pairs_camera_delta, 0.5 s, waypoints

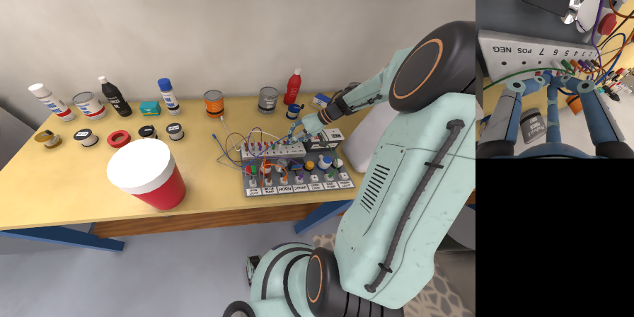R 235 -90 705, -55 39 74, -82 -44 -37, 5, tips 0 -17 147, 7 -1 143, -8 0 142. Base. Head -5 55. Camera 639, 0 -57 -82

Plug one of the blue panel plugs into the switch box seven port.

position x=+0 y=+0 z=+0 grip=-2 thumb thumb_x=+0 thumb_y=+7 thumb_z=-2 index index_x=-15 index_y=-4 index_z=-10 middle middle_x=+17 middle_y=-5 middle_z=-11
